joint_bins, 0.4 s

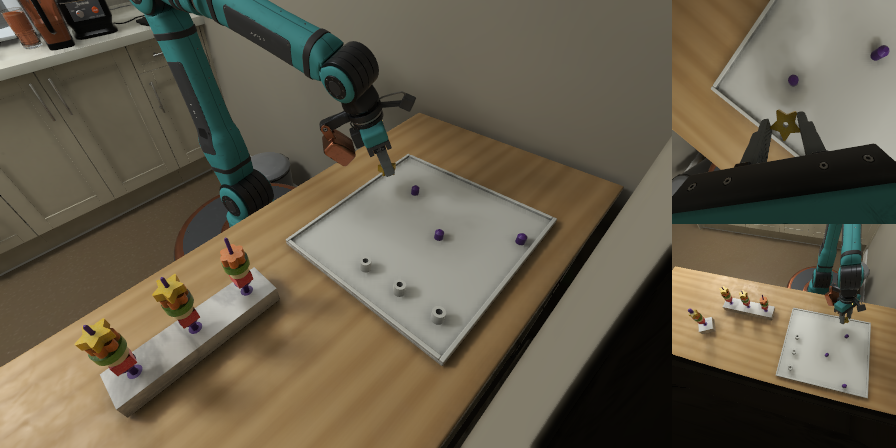R joints -15 -15 122 15 59 132, 518 176 80, 19 29 -94, 83 -56 0, 37. Camera 974 -306 540, -58 42 -70, 63 77 -6

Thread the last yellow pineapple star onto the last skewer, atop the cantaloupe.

169 123 120 132 148 105 81
